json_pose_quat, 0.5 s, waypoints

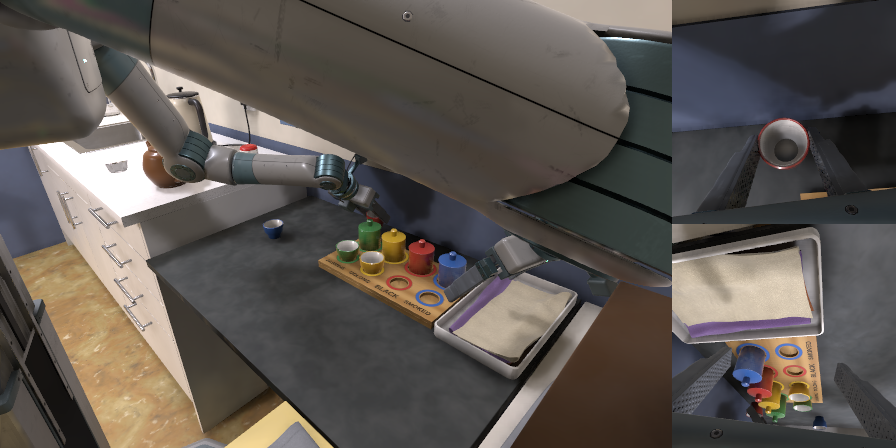R 650 -180 913, 0 60 -80, -100 0 0, 128. L 705 289 836, 65 26 -71, 38 -93 0, 59. Base. Camera 187 -599 1331, 36 82 -45, 91 -42 -4
{"right": {"position": [0.650, -0.180, 0.913], "rotation": [0.224, -0.672, 0.670, 0.223], "gripper": 0.128}, "left": {"position": [0.705, 0.289, 0.836], "rotation": [0.073, -0.907, -0.177, -0.374], "gripper": 0.059}, "base": [0.000, 0.000, 0.000]}

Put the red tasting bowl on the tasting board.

{"right": {"position": [0.650, -0.181, 0.913], "rotation": [0.223, -0.675, 0.667, 0.223]}, "left": {"position": [0.629, 0.308, 0.851], "rotation": [0.072, -0.911, -0.181, -0.363], "gripper": 0.056}, "base": [-0.001, 0.001, 0.000]}
